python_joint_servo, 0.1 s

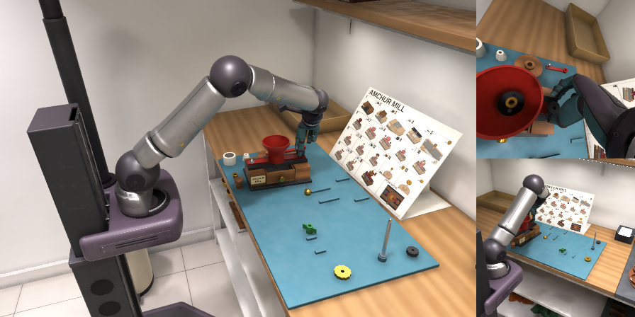R joints 10 48 30 74 7 51 -58, 607 161 105, -18 -8 -98, 41 90 -15, 37, tips 14 19 125, 24 70 126, 6 70 125, -10 41 66, -22 39 59. Torso joints 687. Base. Camera 113 -861 748, 22 83 -51, 96 -28 -5
arm.servo_j([0.177, 0.840, 0.518, 1.287, 0.122, 0.897, -1.015])
arm.gripper.move(0.037)
arm.move_thumb(0.014, 0.019, 0.125)
arm.move_index(0.024, 0.070, 0.126)
arm.move_middle(0.006, 0.070, 0.125)
arm.move_ring(-0.010, 0.041, 0.066)
arm.move_little(-0.022, 0.039, 0.059)
torso.move(0.687)
base.move(0.000, 0.000, 0.000)

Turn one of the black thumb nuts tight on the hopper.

arm.servo_j([0.185, 0.832, 0.524, 1.305, 0.130, 0.889, -1.018])
arm.gripper.move(0.011)
arm.move_thumb(0.023, 0.045, 0.118)
arm.move_index(0.024, 0.071, 0.125)
arm.move_middle(0.006, 0.070, 0.126)
arm.move_ring(-0.010, 0.040, 0.066)
base.move(0.000, 0.000, -0.001)
